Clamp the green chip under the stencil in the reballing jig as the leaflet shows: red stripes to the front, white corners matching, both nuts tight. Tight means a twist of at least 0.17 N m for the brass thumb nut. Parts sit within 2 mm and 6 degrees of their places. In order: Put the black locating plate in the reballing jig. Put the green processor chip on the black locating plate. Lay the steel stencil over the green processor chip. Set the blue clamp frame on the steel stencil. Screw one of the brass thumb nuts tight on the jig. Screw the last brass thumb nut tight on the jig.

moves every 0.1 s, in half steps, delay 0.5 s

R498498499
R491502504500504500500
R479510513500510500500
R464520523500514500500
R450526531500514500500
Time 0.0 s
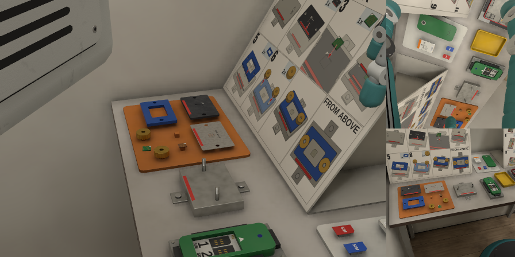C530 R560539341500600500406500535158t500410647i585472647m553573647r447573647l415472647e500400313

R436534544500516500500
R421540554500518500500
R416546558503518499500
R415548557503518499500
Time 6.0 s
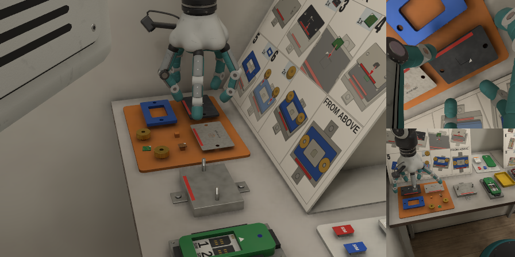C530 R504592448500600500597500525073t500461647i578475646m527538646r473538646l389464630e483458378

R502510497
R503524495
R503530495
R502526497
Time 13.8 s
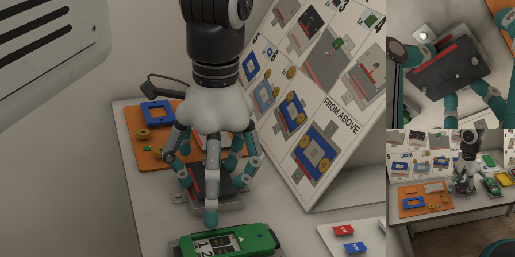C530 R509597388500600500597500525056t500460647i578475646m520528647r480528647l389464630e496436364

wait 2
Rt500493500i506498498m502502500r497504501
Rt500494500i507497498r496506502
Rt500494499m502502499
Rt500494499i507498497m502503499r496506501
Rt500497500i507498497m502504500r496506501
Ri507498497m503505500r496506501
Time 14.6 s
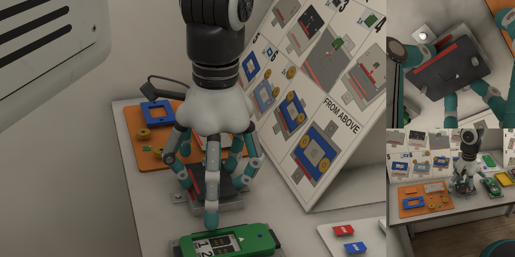C530 R509597388500600500597500524056t500460647i578475646m520528647r480528647l389464630e496436364

Rt500501501i506498497m503505501r496506501
Rt500502500i506498497m503504501r495506501
Ri506498497m503504501r495505501
Ri506498497m502502500r495505501
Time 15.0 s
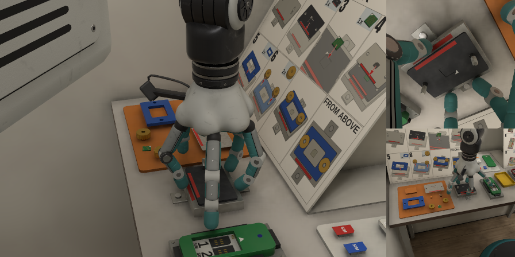C530 R509597388500600500597500524068t500451646i587472643m522531646r477532648l389464630e496436364

Ri506498496r496506500
Ri506498496r496506500
Ri508497495r491513500
R501490498r491512499
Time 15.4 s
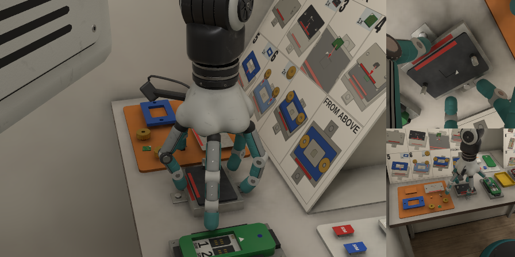C530 R509597388500600500597500524078t500452647i594470640m526536647r472540650l389464630e496436364

R501482498i505498497r491512499
R499476497i505498497r491512498
R496470500i505498497r491512497
R487466511500510500500r491512496
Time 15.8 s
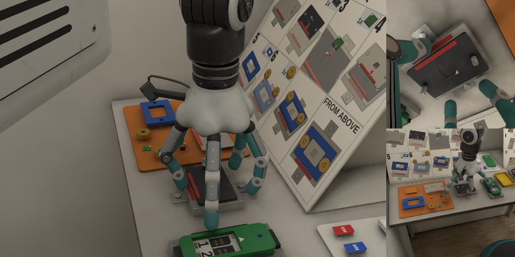C530 R509597388500600500597500524085t500453647i601467636m527538647r466546650l389464630e496436364

R473468524500520500500i502500499r491512495
R450480543500526500500r491512494
R435492558500530500500r492512494
R430498564500532500500r492512493
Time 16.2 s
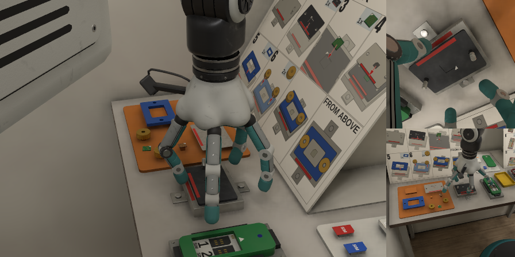C530 R509594388500600500597500524098t500453647i609464631m527538647r455562649l389464630e495432363

R430498564501532503500r492511492
R434498559502530501500r492511491
R443500553502526501500r493509492
R457504540502518501500r495506494
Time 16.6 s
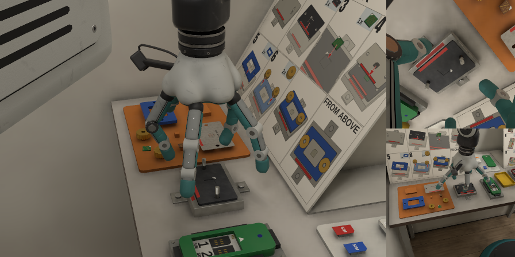C530 R501588396500600500600500509110t500453647i612464629m527538647r444577643l389464630e486430365

R473510528502512501500
R492516514
R504518505
hold
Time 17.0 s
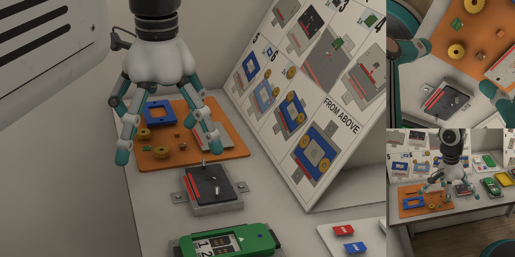C530 R486588410501600500599499485121t500453647i612464629m527538647r434591634l389464630e475433370

hold
R502498497500500500500
hold
R501498498t500511500m494492500
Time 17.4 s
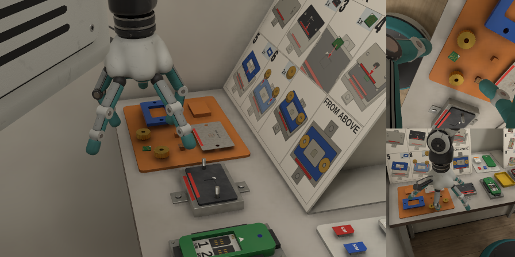C530 R481591415500600500597500478124t500453647i612464629m527538647r431595629l389464630e473437373

Rt500505505m497495502
Rt500505505m497495502
Rt500506504m497495502
Rt500513500
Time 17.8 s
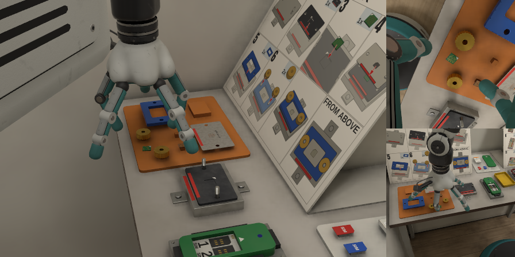C530 R482592415500600500598500478124t500453647i612464629m527538647r431595629l389464630e474437373

Rt500516498m496495501
Rt500518497m496495501
Rt500517496m496495501
Rm496495501
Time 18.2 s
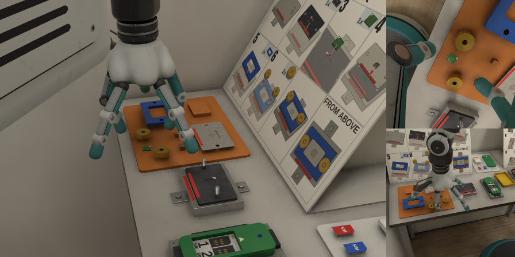C530 R482592416500600500598500478114t500461652i612464629m523532649r431595629l389464630e473437373

Rm495493500
Rt500502499m494492499
Rm493491497
Rm493490496
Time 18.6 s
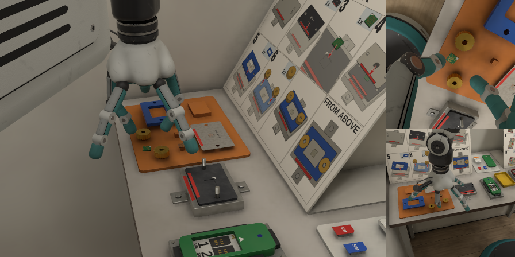C530 R482592416500600500598500478098t500480650i612464629m519527650r431595629l389464630e473437373

R501500498
R502510497
R502520497500502500500
R502524497
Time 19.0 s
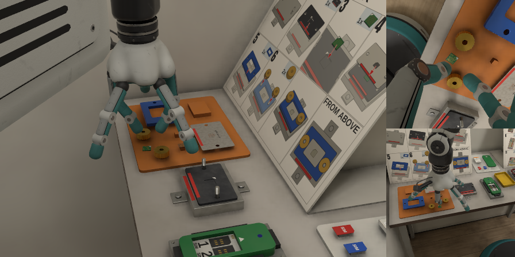C530 R482592416500600500598500478084t500488647i612464629m512517650r431595629l389464630e473437373

R501524498
R501520498
R501514498
R501508498
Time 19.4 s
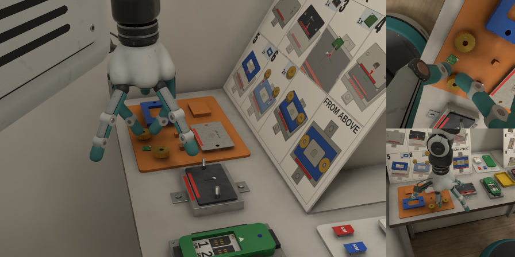C530 R482595415500600500597500477079t500488647i612464629m508511647r431595629l389464630e474439374

R501506498500502500500
hold
Rm500499500
Rt500499500
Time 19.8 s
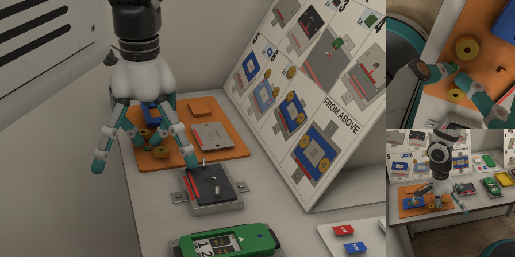C530 R482599415500600500597500477079t500488647i612464629m508510647r431595629l389464630e474443375

hold
Rm500498500
R500498496
Rm500498499
R501498498m500499499
Rm500501499
hold
Rm500501501
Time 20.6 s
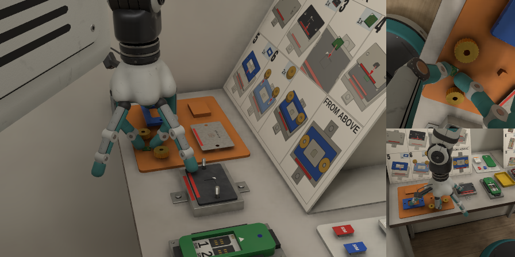C530 R482600416500600500597500476079t500488647i612464629m507510647r431595629l389464630e474444376

Rt500505500m497497500
hold
Rm498498500
hold
Rt500502499m499498500
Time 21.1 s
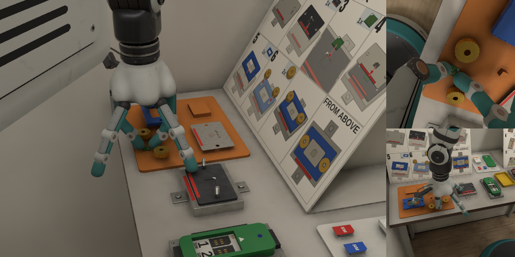C530 R482600415500600500597500476078t500487647i612464629m507509646r431595629l389464630e474444376

Rm499497500
Rt500502498m498496499
Rm498495499
Rt500503498m498495497
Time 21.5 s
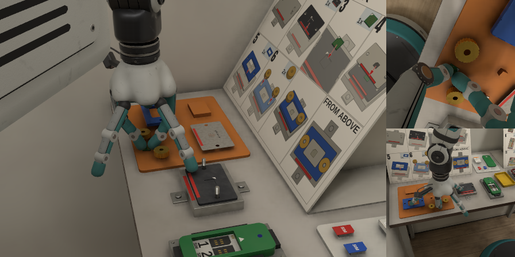C530 R482600415500600500597500476074t500492647i612464629m505508647r431595629l389464630e474444376

Rm499496497
Rt500503499m502499499
Rm503499499
hold
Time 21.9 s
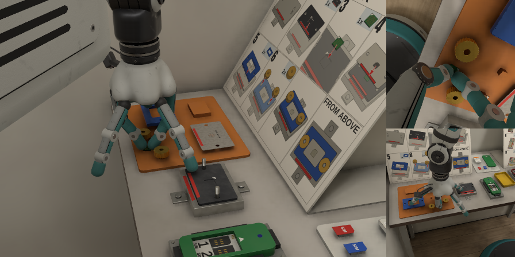C530 R482600416500600500597500476074t500491646i612464629m505507648r431595629l389464630e474444376

Rt500494500m499500500
R501498498t500491500
Rt500491500m497499501
Rt500498500m497499500
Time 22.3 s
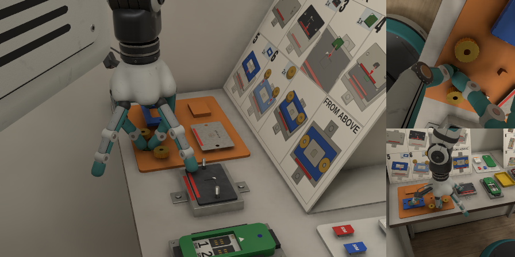C530 R482600415500600500597500476074t500492647i612464629m506508647r431595629l389464630e474444376

Rt500502501
Rt500504501m498500499
Rt500503500m500502500
Rm503504501
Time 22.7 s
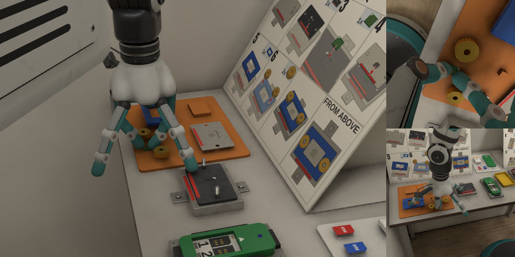C530 R482600416500600500597500476079t500484646i612464629m505507648r431595629l389464630e474444376

Rm505504501
Rm506503501
Rm506502501
Rm504500501
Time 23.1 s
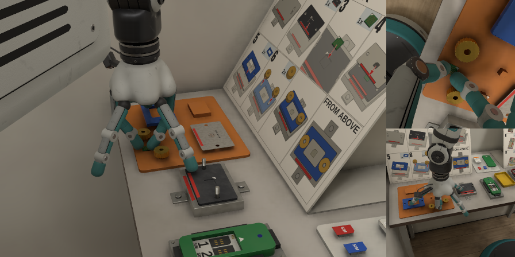C530 R482600415500600500597500476076t500487647i612464629m503507647r431595629l389464630e474444376

Rm501498501
Rm496496500
R501498498m494496499
R499498497m493496498
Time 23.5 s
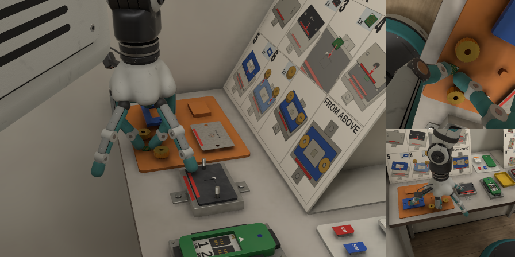C530 R482600415500600500597500476078t500488647i612464629m508509648r431595629l389464630e474444376

Rm495498498
Rm502503500
Rm505504501
Rm505504501
Rm503503500
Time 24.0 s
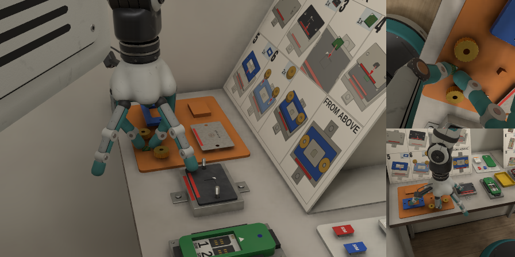C530 R482600415500600500597500476076t500488647i612464629m505506648r431595629l389464630e474444376

hold
hold
hold
hold
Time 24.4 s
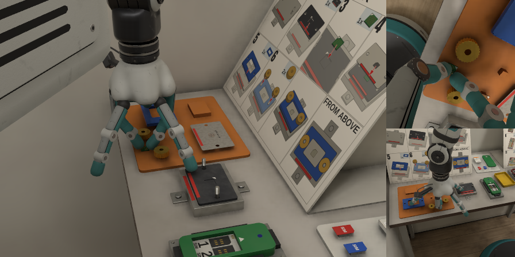C530 R482600415500600500597500476077t500488647i612464629m505508647r431595629l389464630e474444376

hold
R501500498
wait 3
R502496497
hold
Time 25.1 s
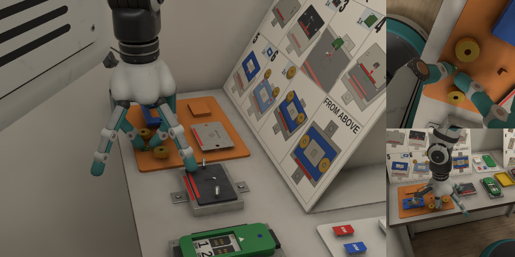C530 R482600415500600500597500476079t500488647i612464629m507510647r431595629l389464630e474444376

hold
R501500498
hold
hold
hold
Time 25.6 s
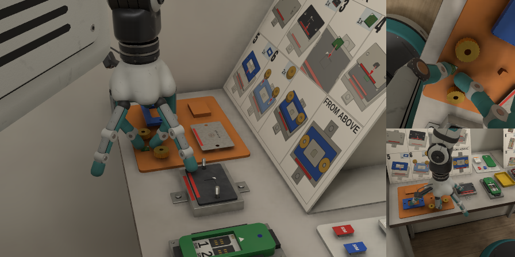C530 R482600415500600500597500476079t500488647i612464629m507510647r431595629l389464630e474443376

R501496498
hold
hold
R501500498
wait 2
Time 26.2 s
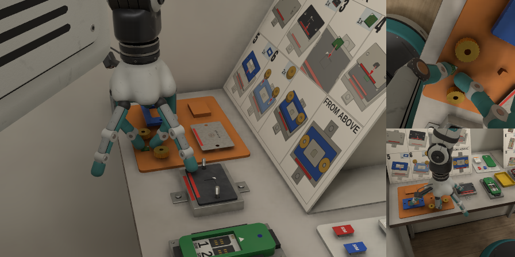C530 R482600415500600500597500476078t500488647i612464629m507510647r431595629l389464630e474444376

hold
Rt500504500m498496500
hold
hold
hold
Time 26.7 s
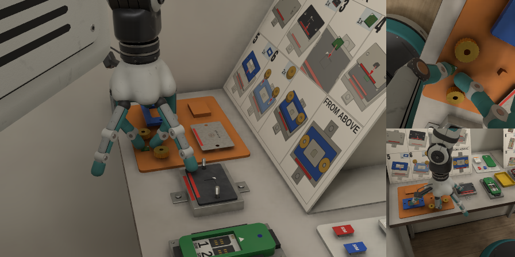C530 R482600416500600500597500476078t500488647i612464629m507510647r431595629l389464630e474444376

hold
hold
hold
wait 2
Rt500496500m502504500
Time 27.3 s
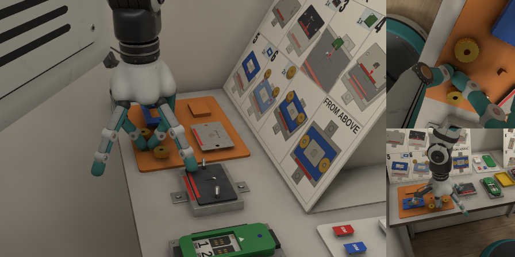C530 R482600416500600500597500476073t500492647i612464629m505506647r431595629l389464630e474444376

hold
Rm502503500
hold
hold
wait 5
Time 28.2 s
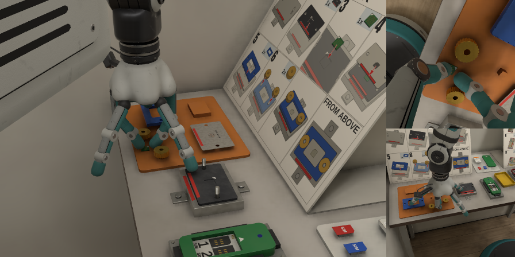C530 R482600416500600500597500476078t500488647i612464629m507510647r431595629l389464630e474444376

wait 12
R500500496
hold
hold
hold
hold
R501496498
hold
hold
R501500498
hold
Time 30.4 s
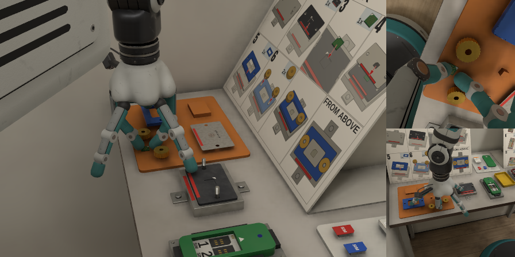C530 R482600415500600500597500476078t500488646i612464629m507510647r431595629l389464630e474444376

hold
hold
R501496498
hold
hold
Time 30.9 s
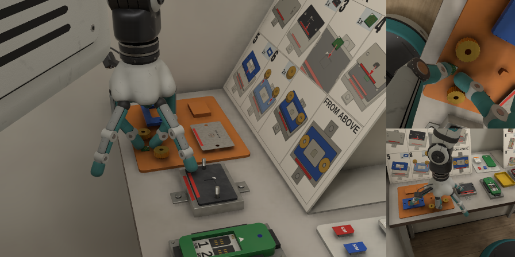C530 R482600415500600500597500476078t500488646i612464629m507510647r431595629l389464630e474444376

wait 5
R501500498
hold
hold
hold
Rt500504500m497497500
hold
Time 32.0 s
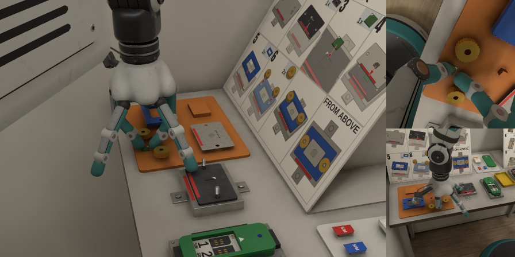C530 R482600415500600500597500476078t500488646i612464629m507510647r431595629l389464630e474444376

Rm497496499
Rm496495498
Rm498496499
Rt500502500m498496498
Rt500503499
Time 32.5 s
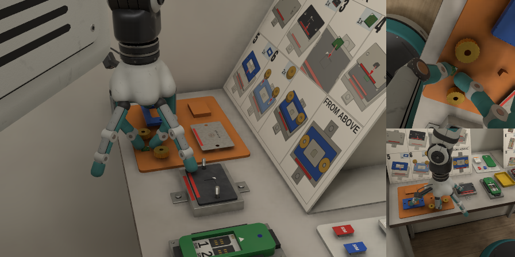C530 R482600416500600500597500476076t500490647i612464629m506509647r431595629l389464630e474444376

Rt500504498m500497498
Rt500505497m502498499
Rt500506496m503498499
hold
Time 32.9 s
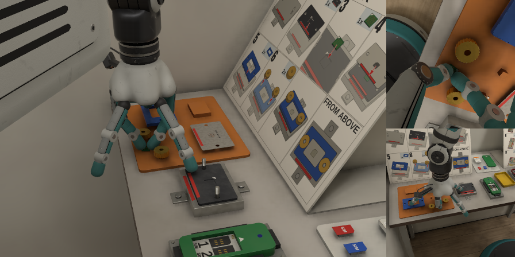C530 R482600416500600500597500476074t500491647i612464629m504507647r431595629l389464630e474444376

hold
Rt500494500m502503500
Rt500491500m503505501
Rt500491500m503506501
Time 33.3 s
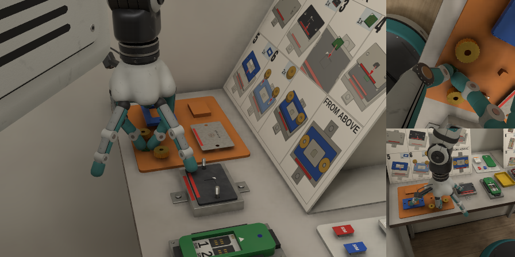C530 R482600415500600500597500476074t500492647i612464629m505508647r431595629l389464630e474444376

Rt500497501m502504500
Rt500502501
Rm499500499
Rm498498499
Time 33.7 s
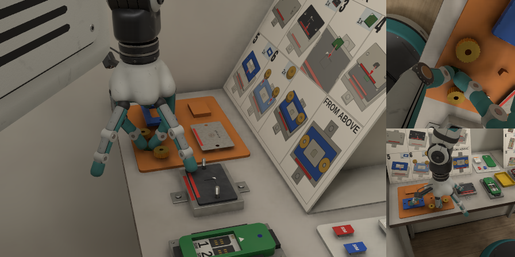C530 R482600415500600500597500476076t500491645i612464629m507509647r431595629l389464630e474444376

Rt500501500m498497500
hold
hold
R502492497
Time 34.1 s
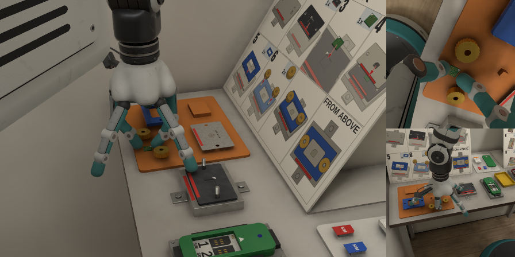C530 R482600415500600500597500476082t500486646i612464629m509513647r431595629l389464630e474444376

R502484497
R501476498
R501472498
R501470498
